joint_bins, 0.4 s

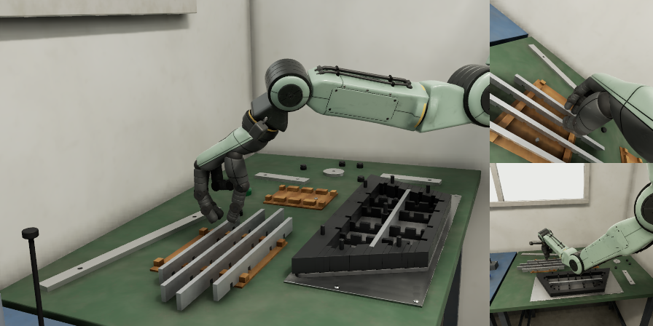R joints -25 39 63 -20 -72 34, 772 268 76, -1 -1 -100, 99 -14 -1, 15, tips 20 39 148, 30 73 150, 8 73 150, -14 48 80. Torso joints 726. Base. Camera 426 1174 417, 31 -92 -25, -95 -31 -4

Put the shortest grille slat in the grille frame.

127 152 75 123 154 141 32 128 128 128 128 128 128 128 128 128 128 128 128 128 128 128 128
